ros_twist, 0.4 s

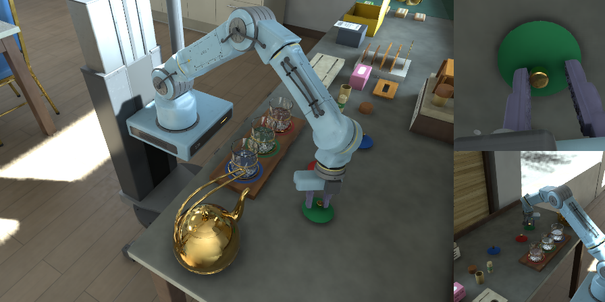R 673 -184 36, 11 -16 -98, -83 -56 0, 30. Camera 721 -728 660, -38 63 -68, 85 52 1

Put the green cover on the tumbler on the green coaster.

twist: {linear: {x: 0.000, y: 0.000, z: 0.000}, angular: {x: 0.00, y: 0.00, z: 0.00}}
gripper: {position: 0.000}
